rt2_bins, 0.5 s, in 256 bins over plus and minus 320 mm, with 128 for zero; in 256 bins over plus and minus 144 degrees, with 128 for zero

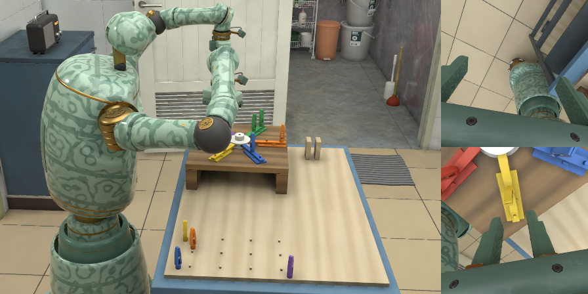R 420 -198 199, 0 1 -100, 72 -70 -1, 30. L 525 298 216, -1 0 -100, 0 -100 0, 110. Base. Camera 99 -1628 864, 19 87 -44, 98 -21 1

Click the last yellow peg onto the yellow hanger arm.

0 101 82 117 128 128 141 199 128 128 128 128 128 128 0 128 128 128
